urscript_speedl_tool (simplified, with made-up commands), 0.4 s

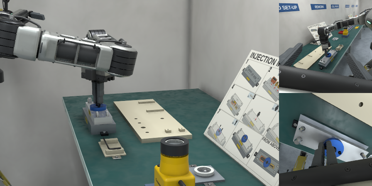R -142 393 1509, 0 100 0, 80 0 -61, 7. L -411 152 1713, 75 7 -65, -63 35 -69, 110. Base. Camera 471, 0 24 97, 100 0 0

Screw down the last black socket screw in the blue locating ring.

right: speedl(in_tool([-0.002, -0.006, -0.002, 0.00, 0.00, -0.82]), a=5)
right: rq_move(204)
left: speedl(in_tool([0.000, 0.000, 0.000, 0.00, 0.00, 0.00]), a=5)
left: rq_move(0)
set_base([0.000, 0.000, 0.000])
